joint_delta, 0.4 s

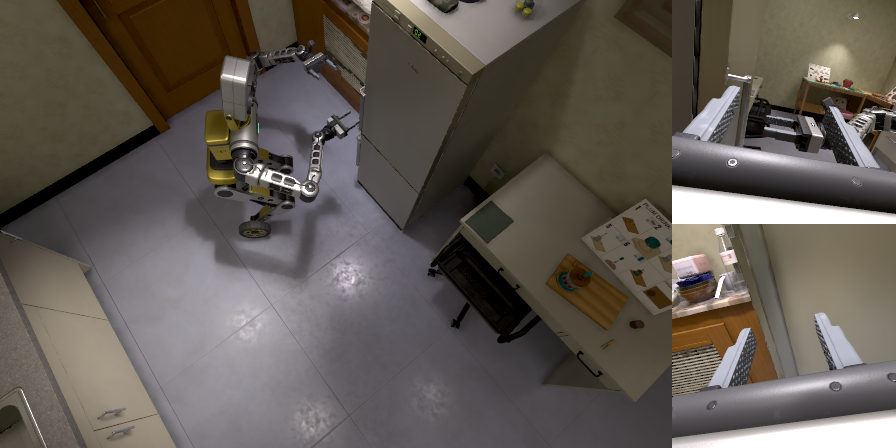R joints 75 23 -90 104 -16 -50 -88, 563 70 134, 85 52 -1, 52 -85 1, 61. L joints 5 66 9 113 -27 38 -69, 450 252 251, 52 -83 21, -85 -53 0, 86. Torso joints 220. Base. Camera 406 -1063 1679, 2 35 -94, 100 -8 -1

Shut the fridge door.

R497508499515498492499500 L500500500500500500500500
